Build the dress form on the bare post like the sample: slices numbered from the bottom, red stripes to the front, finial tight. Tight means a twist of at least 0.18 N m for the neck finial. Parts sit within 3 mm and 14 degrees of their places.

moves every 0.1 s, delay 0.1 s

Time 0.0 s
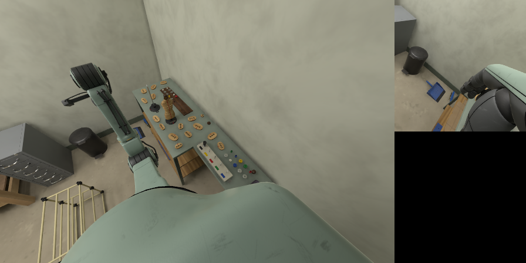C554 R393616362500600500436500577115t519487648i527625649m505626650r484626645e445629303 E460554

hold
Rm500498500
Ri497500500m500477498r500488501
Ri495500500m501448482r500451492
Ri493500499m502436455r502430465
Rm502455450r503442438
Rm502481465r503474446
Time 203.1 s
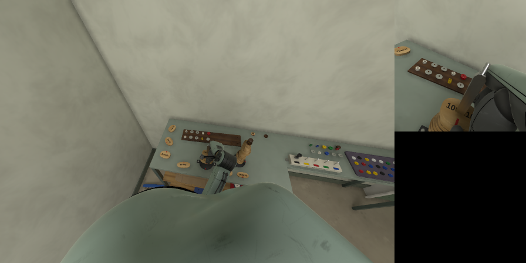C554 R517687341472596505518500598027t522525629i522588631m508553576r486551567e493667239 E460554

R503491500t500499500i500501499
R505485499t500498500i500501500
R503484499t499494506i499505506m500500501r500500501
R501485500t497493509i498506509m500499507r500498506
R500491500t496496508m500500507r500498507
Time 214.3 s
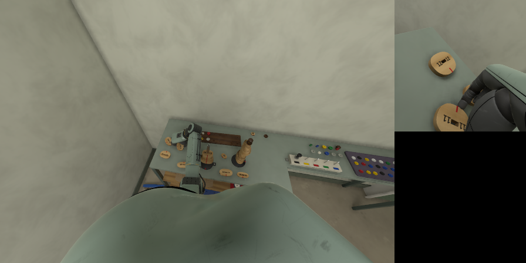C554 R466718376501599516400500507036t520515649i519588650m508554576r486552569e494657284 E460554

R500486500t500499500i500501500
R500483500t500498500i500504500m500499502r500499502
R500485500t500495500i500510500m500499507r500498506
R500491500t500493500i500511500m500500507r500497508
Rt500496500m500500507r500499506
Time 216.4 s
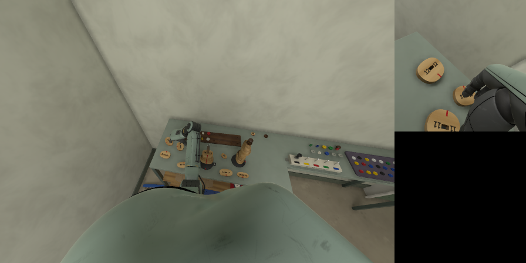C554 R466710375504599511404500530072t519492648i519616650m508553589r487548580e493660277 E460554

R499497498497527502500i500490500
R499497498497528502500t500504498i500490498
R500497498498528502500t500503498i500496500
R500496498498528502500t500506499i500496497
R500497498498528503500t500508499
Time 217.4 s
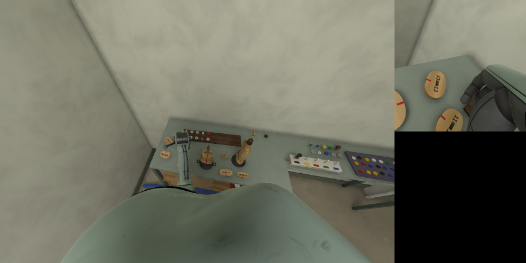C554 R466707372498600500483500598044t519513647i519599647m508553589r487548580e490665259 E460554

R500499498500530504500t502500498i500501500
R500501498500530504500
R500502497501530504500t500500499
R500503497502530504500t498501500
R500504498502531504500t498501500
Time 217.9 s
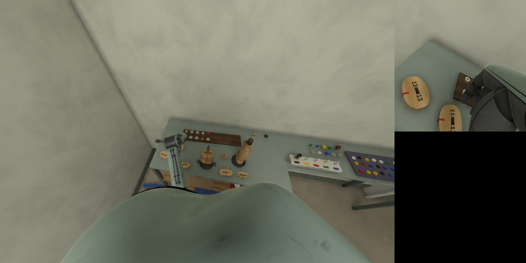C554 R466707371490599504539500592044t521513645i520600646m508553589r487548580e487665258 E460554

R500505499502531503500
R499506499502531503500t498500500
R499506499503530503500
R499507499503529502500
R499507500503528502500t500499500
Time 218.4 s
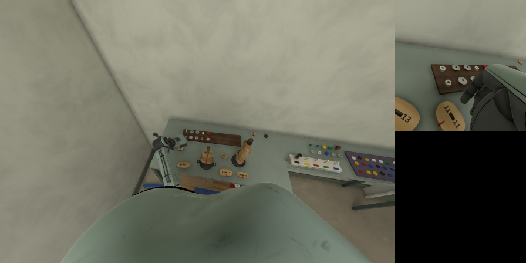C554 R466710371490598516583500555043t518514646i519600646m508553589r487548580e482664264 E460554

R498508500503526501500
R499507500502521501500
R499504501501515501500
R500502500501508500500
hold
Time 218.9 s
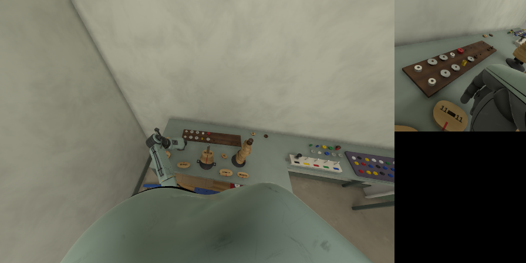C554 R465713371495597524598500519044t518513646i520600646m508553589r487548580e477661271 E460554

hold
hold
hold
hold
R503507504500502500500t501501498i500497496
R506514508500504500500t502503496i500498498
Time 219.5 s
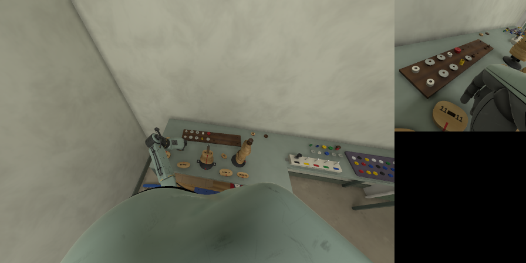C554 R466714372496597524599500517043t519513645i520598645m508553589r487548580e477661272 E460554

R505517505499504500500t501504500i500495498m500500499r500500499
R503515501t500500499i500500498m500500501r500501500
R502509499t500501499i500499500
R501506498500500500500t501504498i500497500m500500498r500500498
Rt499499499i500500499m499500500r500499500
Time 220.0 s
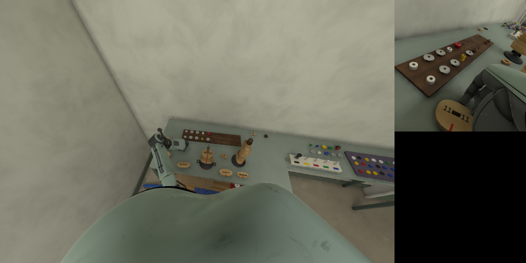C554 R467719373496597524599501514038t520516642i520595643m508553589r487549579e477660274 E460554

Rt499499498i500501498
Rt499501500i501500500m500500501
R500506500t500505499i501495499m501500497r500501497
R500508501t500507499i501493499m501500496r500500496
R501511501m500500496
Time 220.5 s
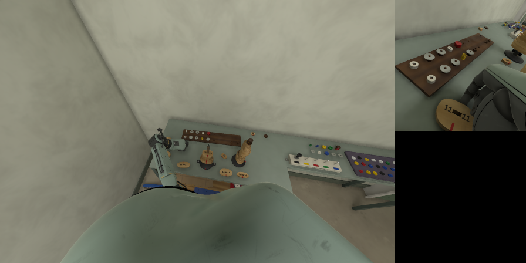C554 R467720374495597524599501514035t520518640i521591641m508553587r487549577e477660275 E460554

R502512501m500500496r500500497
R501513501i500499499m500500496r500500497
R502513501t501506500m500500496r500500497
R502512500t501506499i500499499m500500496r500501497
Rm500500496r500501497
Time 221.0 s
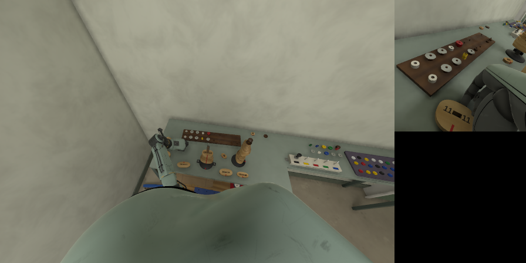C554 R467721375495597524599502514034t520518638i521589639m508553580r487548572e477660275 E460554

R502510500i500498499m500500497r500501497
R501509500t500506499i500498499m500501497r500501497
R500507500
R501504499
R501501499t500506499i500498499r500502499
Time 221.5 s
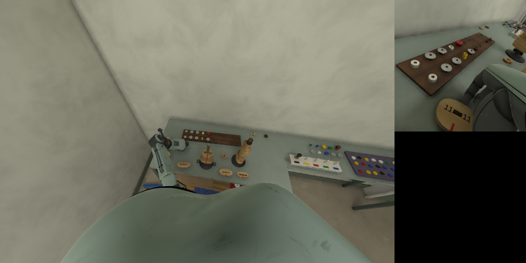C554 R467721374496597524599501514032t521520636i521589638m508554576r487550568e477659275 E460554

R501499499
R501496500
R500494500t500503499i500496498
hold
hold
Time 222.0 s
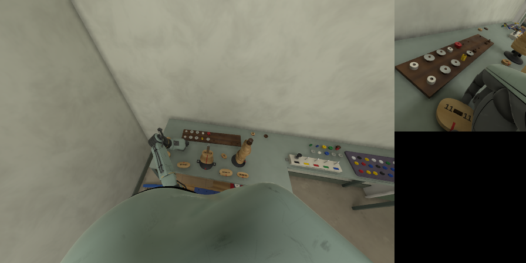C554 R467719374496597524599500514031t520521636i521590637m508554576r487552567e477660274 E460554

R500500500
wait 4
R499499500
hold
hold
hold
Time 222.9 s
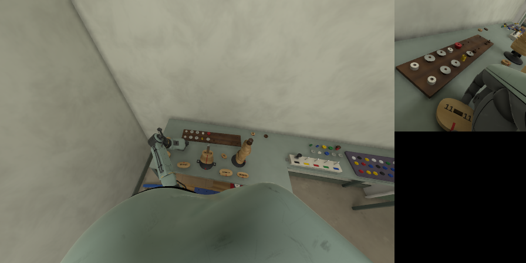C554 R467719373497597524599500514031t520521635i521590637m508554576r487552567e476660274 E460554

R503492498500498500500t501504499
R507482496500495500500
R512474492500491500500
R516468488500487500500
R520464486500485500500
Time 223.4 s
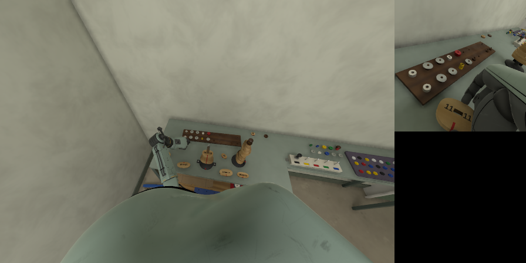C554 R472708370493597523596500527031t521521635i521590637m508554576r487552567e481663266 E460554

R522462486500484500500
R523460486500482500500
R526456485501480500500
R528452483501480500500
R529451483500480500500
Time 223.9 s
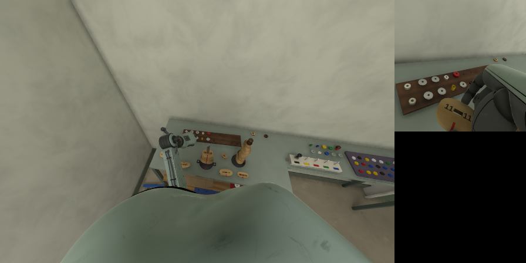C554 R485685362485597520581501558031t521521635i521590637m508554576r487552567e490666253 E460554

R529451483500479499500
R529452484500479499500
R529455483500480500500
R529460483499480500500
R528466483499480500500
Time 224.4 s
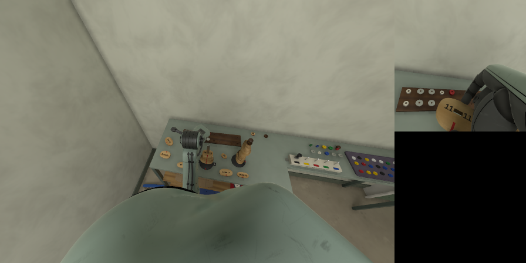C554 R501659352479597513553500585031t521521635i521590637m508554576r487552567e495666256 E460554

R529477482500480500500
R530489482500481500500
R529497482499483500500
R523502485499486500500
R516505490500491500500
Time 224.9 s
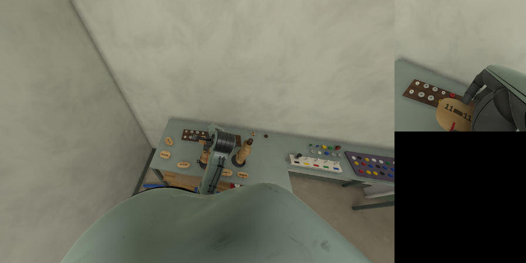C554 R515653342476597505522500598031t521521635i521590637m508554576r487552567e503665259 E460554

R508504495500496500500
hold
R499501500499500499500
hold
R500500500
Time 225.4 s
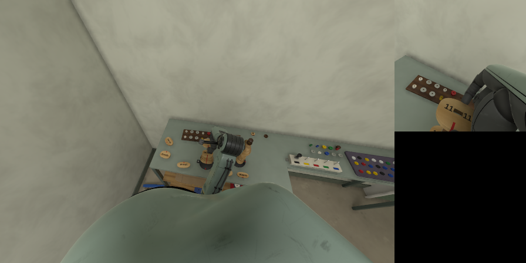C554 R518655341476597504518500598031t521521635i521590637m508554576r487552567e504665258 E460554

R500500500
R499501501
R498503502500499500500
R499505502
R499505501
R499504499
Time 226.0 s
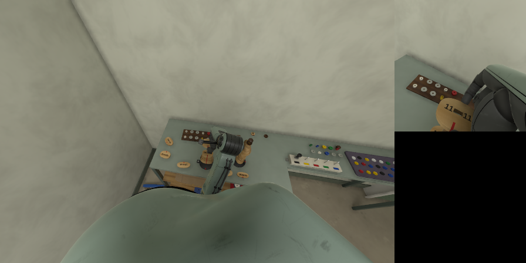C554 R517656342476597504517500599031t521521635i521590637m508554576r487552567e503665258 E460554

R500503497
R501505497
R501507499
R501509500
R502508500t500504499i501496498
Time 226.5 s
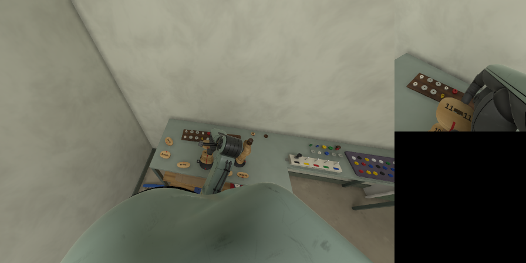C554 R517659341476597504517500599031t521521635i521590637m508554576r487552567e501666255 E460554

R502505501
R501504503
R500506502
R500510500
R500518500501500502500t500505498
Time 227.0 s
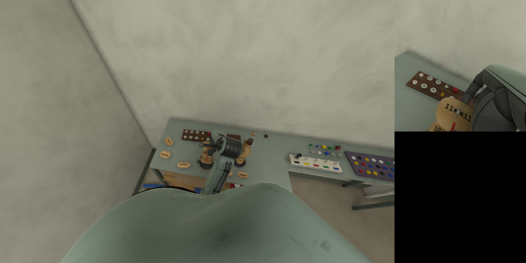C554 R518663342476597504517500599032t520521635i521589635m508554576r487552567e500666253 E460554

R500526499501500504500
R500533499
R500534500501500501500
R500527500
R500518499
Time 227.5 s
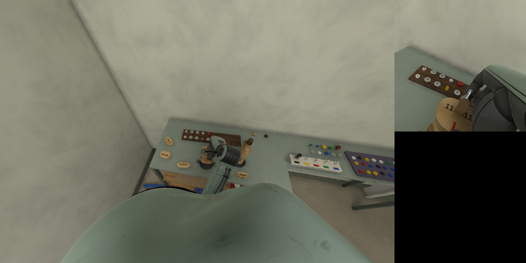C554 R518678341472596505516500599031t520521633i521590635m508554576r487552568e495667243 E460554

R500512499500501500500
R500508500
R500504500500500500500
hold
R500500500
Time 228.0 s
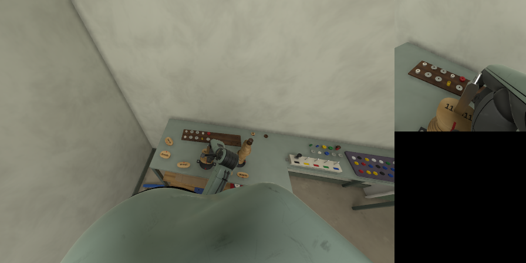C554 R518683341472596505517500599031t520521633i521590635m508554576r487552568e494667241 E460554

hold
Rt501503500i500497499
Rt500501500i500499500
R500499500t500500501i500500501
R500498500t499499502i500501502
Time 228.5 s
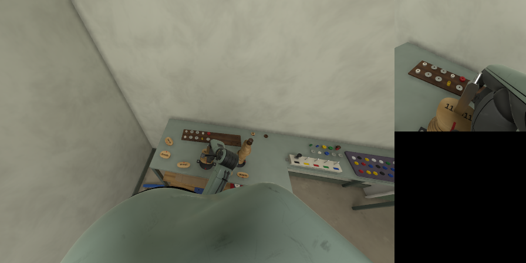C554 R518683341472596505517500599032t520521634i521590635m508554576r487552568e494667241 E460554

R501496500t498500501i500501502
R503491500t498500502i499501503
R505485499t499497506i499503506
R503484499t500496508i499504507m500499505r500498505
R501486500t501496506i500504505m500500507r500497508
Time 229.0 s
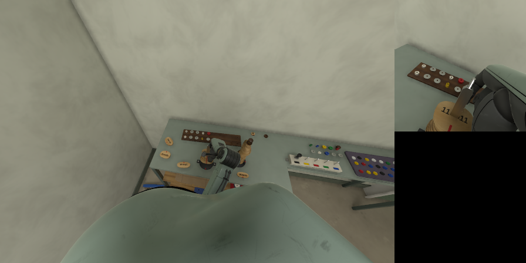C554 R519678341472596505517500599037t518518639i520594642m508554576r487552568e496667244 E460554

R500492500i500503502m500500507r500497508
Rm500500507r500499506
Rm500499506r500500504
Rt500498500m500499505r500500503
Ri499501500
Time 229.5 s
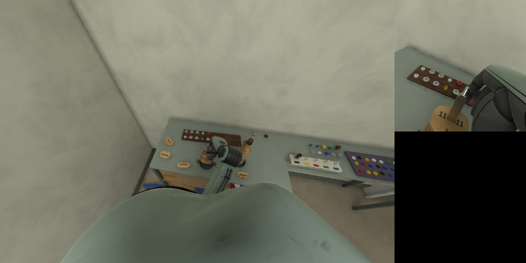C554 R519675341472596505517500599040t519515644i520598645m508552588r487549578e497667245 E460554

Rt500495502i499505502m500500501
Rt501488504i500512504
Rt502482505i500521504
Rt500481502i500519501
Rt500485500i501510500
